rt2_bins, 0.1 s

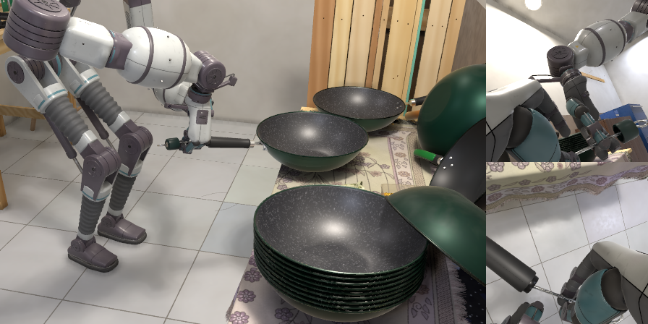R 527 -197 686, -64 34 -69, 43 -58 -69, 0, tips 20 51 152, 30 66 155, 6 63 155. L 540 -131 702, 47 -77 -44, -44 23 -87, 14, tips 22 -34 153, 23 -82 155, 8 -55 93. Base. Camera 1251 -1411 1347, -36 81 -46, 91 42 2

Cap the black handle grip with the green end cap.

0 128 128 128 128 128 128 255 128 128 128 128 128 128 128 128 128 128 128 128 128 128 128 225 128 128 128 128 128 128 128 128 128 128 128 128
